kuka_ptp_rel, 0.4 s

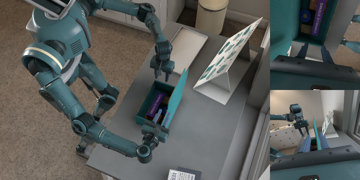R joints 50 26 -15 47 116 -93 96, 593 -200 1038, 9 100 -4, 100 -9 -2, 30. L joints 68 18 -68 83 69 -98 -36, 502 51 940, 0 -7 -100, -100 9 -1, 44. Torso joints 428. Base. Camera 793 -904 2322, -24 51 -83, 94 35 -5

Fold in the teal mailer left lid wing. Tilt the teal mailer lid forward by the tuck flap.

R: PTP_REL {A1 -0.03, A2 0.01, A3 0.00, A4 0.09, A5 0.00, A6 0.03, A7 0.04}
L: PTP_REL {A1 0.32, A2 9.12, A3 13.23, A4 -9.08, A5 14.02, A6 3.20, A7 -18.45}
L: GRIP(37.9)
